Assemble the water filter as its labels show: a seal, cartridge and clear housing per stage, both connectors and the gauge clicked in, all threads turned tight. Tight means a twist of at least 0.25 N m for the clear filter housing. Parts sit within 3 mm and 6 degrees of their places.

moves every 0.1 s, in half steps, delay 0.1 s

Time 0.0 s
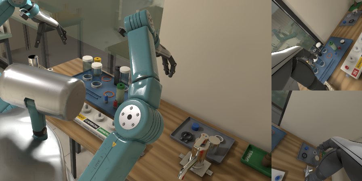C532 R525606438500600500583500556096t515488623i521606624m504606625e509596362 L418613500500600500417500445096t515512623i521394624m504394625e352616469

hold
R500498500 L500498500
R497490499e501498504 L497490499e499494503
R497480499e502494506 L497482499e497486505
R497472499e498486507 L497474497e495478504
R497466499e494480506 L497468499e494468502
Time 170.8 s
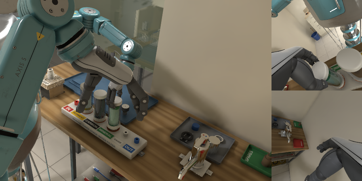C532 R493579349500600500600500503096t515488623i521606624m504606625e446582302 L492652460502600501547498588049t514486624i523422625m505423626e455594528

L497498503503612500500e550486416
L499498504503612500500
L499498504501612499500e532488426
L500498503501612499500e524476432
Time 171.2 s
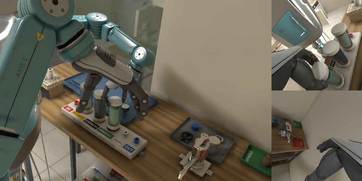C532 R493579349500600500600500503096t515488623i521606624m504606625e447582302 L491652460503600499596497526049t514487624i523423625m505423626e466593511

L500498503501612499500e517466443
L500498503501612499500e512462454
L501498501500602500500e506458467
L501498501500562500500
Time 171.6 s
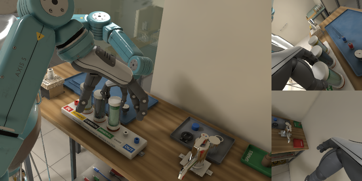C532 R493579349500600500600500503096t515488623i521606624m504606625e446582302 L491652460502600498586497448049t514487624i523423625m505423626e469588499

L501498501500522500500
hold
hold
L500500500500500500500
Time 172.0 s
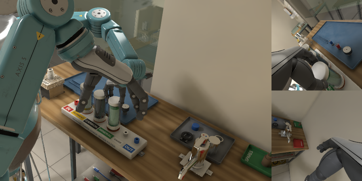C532 R493579349500600500600500503096t515488623i521606624m504606625e447582302 L491652460501600497568497426049t515487624i523423625m505423626e470584497

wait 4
L500500500500500500500
Lt503463490m501518494
hold
hold
L501498501500488500500t501475496i499514498m500512497
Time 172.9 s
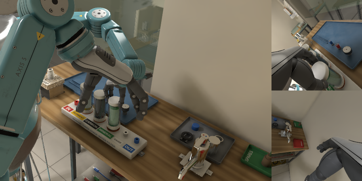C532 R493579349500600500600500503096t515488623i521606624m504606625e447582302 L491652460501600497568497426049t515487624i523423625m506423626e470584497

L501498501500472500500t500494500i500503500m499503500
L501498501500450500500t501501500i500499500m499500500
L500498500500428500500t502501500i499498500m500499500e495510520
L500500500500404500500t502501500i499498500m500498500
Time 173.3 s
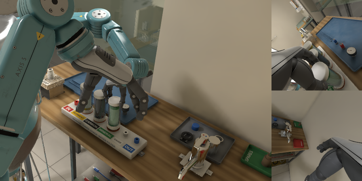C532 R493579349500600500600500503096t515488623i521606624m504606625e446582302 L491652461502600498580497441052t513489625i524422626m506422626e470586498

L500500500500390500500t501502500i499498500m500498500e488508546
L500500497499384501500t501505500i500493500m500494500
L500496497499382501500t501503500i500494500m500495499e472500572
L500496500499382501500t501500500i501497500
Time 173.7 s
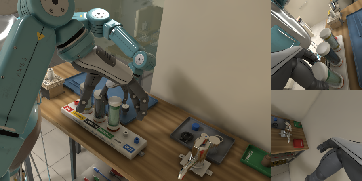C532 R493579349500600500600500503096t515488623i521606624m504606625e447582302 L491652460503600500599497511058t515492625i523419626m506419626e467588507

L500498500499384501500t500498500e454494585
L500498500497384503500
L500496500499382501500e441484582
Re501498499 L500498500497384500500t500499500e439474572
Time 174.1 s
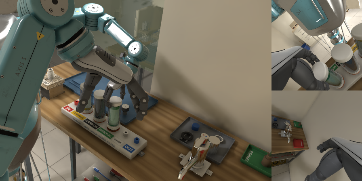C532 R493579349500600500600500503096t515488623i521606624m504606625e446582302 L492652460501600501557498582062t515492625i524415626m506415625e458587524

L500498500497390500500
Re498496496 L499494499497410500500e456454533
L496498499497432500500
L501498499499442499500
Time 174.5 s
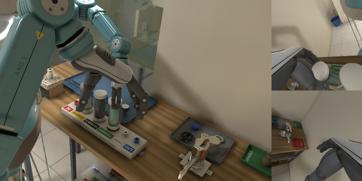C532 R492579349500600500600500503096t515488623i521606624m504606625e446582302 L492651461500600501484499599061t515491625i524416626m506415625e447580536

L501500501500444500500
L497500500499446501500e493460493
L496498499499448501500e494498503
L499498499499446501500e494534519
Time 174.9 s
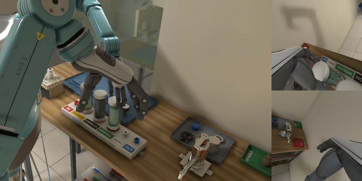C532 R493579349500600500600500503096t515488623i521606624m504606625e446582302 L491651461500600501446499584061t515491625i524416626m506415625e444570535

L503500500499446499500e498548517
L504500501499438499500e505558513
Re501500499 L503500500500418500500e522556493
L503498500500396500500
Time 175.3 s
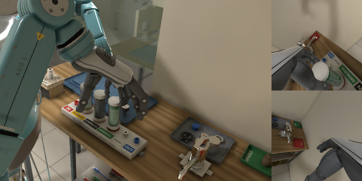C532 R493579349500600500600500503096t515488623i521606624m504606625e446582302 L491651460500600500418500557061t515491625i524416626m506415625e444579538

L501498499500386500500
L501500499500382500500e574502413
L500500500500382500500e572492398
L500500500503382500500
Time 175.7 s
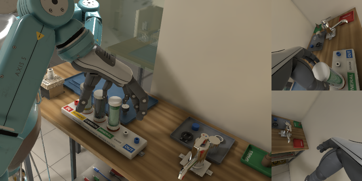C532 R493579349500600500600500503096t515488623i521606624m504606625e446582302 L492651460499600499402499482061t515491625i524416626m506415625e456584527

L500500500501382501500e551488397
L499500499501382501500e537452398
Re501500499 L499500499501382501500e523438401
L500498500501392501500e512456422
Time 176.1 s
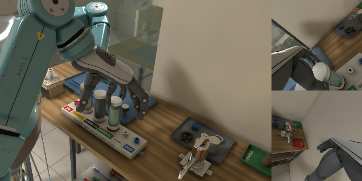C532 R493579349500600500600500503096t515488623i521606624m504606625e447582302 L492651461500600499449499414061t515491625i524416626m506415625e466580507

L500498500501434501500
L500500500500476500500
hold
hold
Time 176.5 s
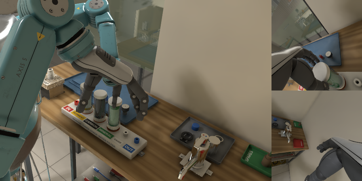C532 R493579349500600500600500503096t515488623i521606624m504606625e447582302 L492651460500600499497499400061t515491625i524416626m506415625e468575496

L500500500500504500500
L500500500500510500500t500496500i500504500m500505500
L500500500500520500500
L500500500500534500500t500496500i500504500m500505500
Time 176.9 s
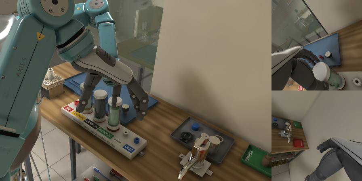C532 R493579349500600500600500503096t515488623i521606624m504606625e447582302 L492651460500600499494499400060t515490625i524416626m506416625e468574497

L500500500500552500500t500496500i500505500m500504500
L501500501500580500500t500495500i500503500e484478535
L501500501500604500500t501481497i499509499m500509498
L500500500500616500500t502467492i498515497m500514496e466472572
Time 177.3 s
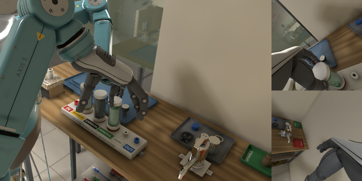C532 R493579349500600500600500503096t515488623i521606624m504606625e447582302 L492651460500600499466499406053t516488625i524420626m506420625e466572501

L500500500499620499500t502463490i498517496m500516495
L500500500499620499500t502462490i498520496m500519495e446490597
L500500500500620500500t502464490i498519496e438518609
L500500500500620500500t502468492i499517497m500517496
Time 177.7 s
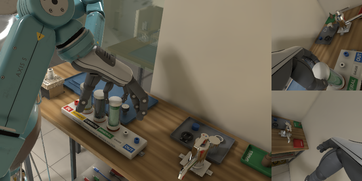C532 R493579349500600500600500503096t515488623i521606624m504606625e447582302 L492651460500600499404499473049t516485624i524421625m506421625e458568518

L499500501499616499500t502475495i499514498m500513497
L499500501500594497500t501482497i499510499m500510498e455490543
L499500501499568499500t501487498i499508499m500508498
L499500499499554501500t500491499i499507499m500507499
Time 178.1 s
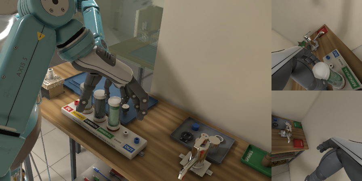C532 R493579349500600500600500503096t515488623i521606624m504606625e447582302 L492651460500600500413500550050t515485624i525421625m506421625e446571534

L497500500500552503500t500492499i499506499m501506499
L499500501500550500500t501487498i499509499m500509498
L501500501500542500500t502478496i499514498m500514496e504494493
L500500500500538500500t504466492i498519497m500519495
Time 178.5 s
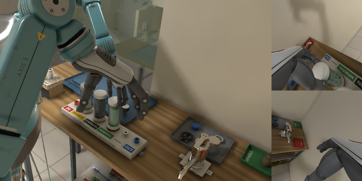C532 R493579349500600500600500503096t515488623i521606624m504606625e447582302 L492651460500600499439500579051t514486624i524420625m506420626e445563531

L500500500500538500500t503464490i498519496m500519494e497568536
L499500501500540500500t503466491m500518495
L499500501500540500500t503469492i498517497m500516495e504564517
Re496496496 L499500499500548500500t502474495i498515498m500514497e509566511
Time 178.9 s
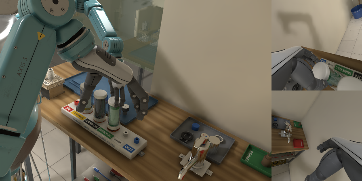C532 R493579349500600500600500503096t515488623i521606624m504606625e447582302 L492651460500600499463500593049t515485624i524421625m506421625e445574536

L499500501500570500500t502479496i498512498m500512497e520576496
Re497496497 L499500501500594500500t502486498i499508499m501508498
L499500501500610497500t501490499i499507499m501507499
L500500500501618499500t501491499i499506499m501507499
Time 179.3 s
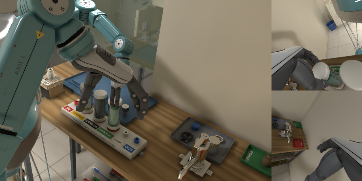C532 R493579349500600500600500503096t515488623i521606624m504606625e446581302 L492651460500600500510500599050t515485624i524421625m506421625e450587534

L499500501500620500500t502487498i499508499m500509498e563510414
L499500501500622500500t502479497i499512499m500512497
L499500501501622499500t503468493i498517497m500517495e551492403
L499500501501620499500t503466492i498518497m500518495
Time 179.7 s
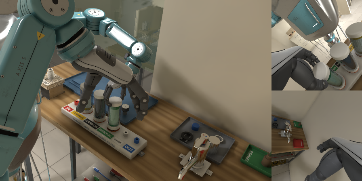C532 R493579349500600500600500503096t515488623i521606624m504606625e446582302 L492651460500600499582501557050t515486624i524421625m506421625e462591517

L499500501501620499500t503467492i498517497m500516495e529486421
L499500501501620499500t503471493i498515497m500515496
L499500501501620499500t502475495i499512498m500512497e513466444
L499500501501616499500t502479497i499510499m501510498e507460460
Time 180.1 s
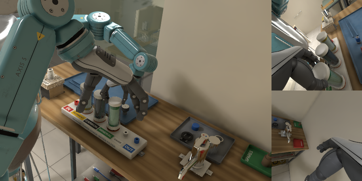C532 R493579349500600500600500503096t515488623i521606624m504606625e446582302 L492651460500600499597500474049t515486624i524422625m506422625e469589501

L500500500501578499500t501483498i499508499m501508498
Lt500486498i499506499m501507498
L501500501t500488499m500506499
L501500501500500500500t500487499
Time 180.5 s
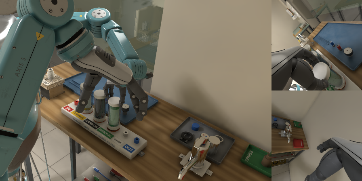C532 R493579349500600500600500503096t515488623i521606624m504606625e446582302 L492651460500600500568500427050t516487625i524422625m506422625e470584496

Lt501480497i499509499m500509498
Lt502471494i499513498m500513496
L500500500500494500500t501483498i499508499m500508498
L500500500500484500500t500499500i500501500m500501500
L500500500499466501500t500502500i500499500m500499500
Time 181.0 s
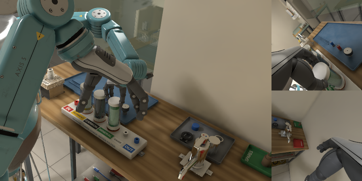C532 R493579349500600500600500503096t515488623i521606624m504606625e446582302 L492651460500600500569500428050t515486624i524422625m506422625e470584496

L500500500499442501500t501502500i500498500m500498500e498506511
L500500500500418500500t501502500i500497500m500498500
L500500500500398500500t501503500i499497500m500497500
L499500501499388501500t500504500i499496500m500496500e485512557
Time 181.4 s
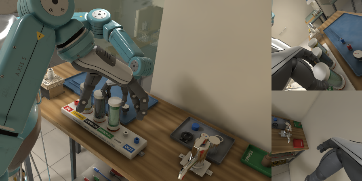C532 R493579349500600500600500503096t515488623i521606624m504606625e446582302 L492651460500600500591500460055t515489625i524420625m506420625e470586498

L500500503499384501500t500502500
L500500500500382500500i500498500e468500582
L500500500500382500500t500499500
L500498500499384501500m501500500e450490590
